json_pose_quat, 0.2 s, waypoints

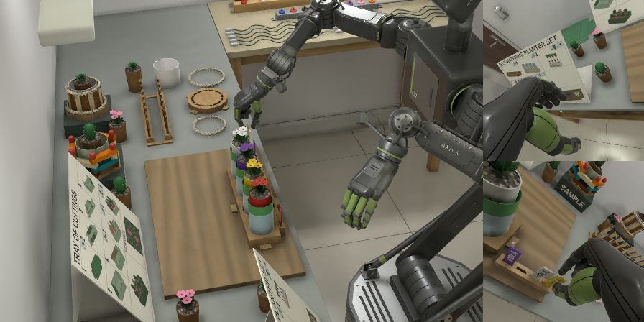R 540 -246 104, -1 0 -100, 100 -1 -1, 5, tips 15 32 125, 16 61 125, 7 43 74, -10 40 66, -21 39 60. L 410 401 265, 0 0 -100, -86 -50 0, 66, tips 15 -6 125, 21 -87 126, 4 -88 126, -12 -88 122, -27 -89 109. Base. Camera 873 1548 1301, -14 -80 -59, -98 20 -4
{"right": {"position": [0.540, -0.246, 0.104], "rotation": [0.001, -0.709, -0.705, 0.004], "gripper": 0.005, "thumb": [0.015, 0.032, 0.125], "index": [0.016, 0.061, 0.125], "middle": [0.007, 0.043, 0.074], "ring": [-0.010, 0.040, 0.066], "little": [-0.021, 0.039, 0.060]}, "left": {"position": [0.410, 0.401, 0.265], "rotation": [0.002, -0.867, 0.499, -0.002], "gripper": 0.066, "thumb": [0.015, -0.006, 0.125], "index": [0.021, -0.087, 0.126], "middle": [0.004, -0.088, 0.126], "ring": [-0.012, -0.088, 0.122], "little": [-0.027, -0.089, 0.109]}, "base": [0.000, 0.000, 0.000]}

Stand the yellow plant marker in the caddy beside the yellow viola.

{"right": {"position": [0.540, -0.246, 0.105], "gripper": 0.004, "thumb": [0.015, 0.035, 0.125], "index": [0.015, 0.059, 0.126]}, "left": {"thumb": [0.015, -0.005, 0.124]}}
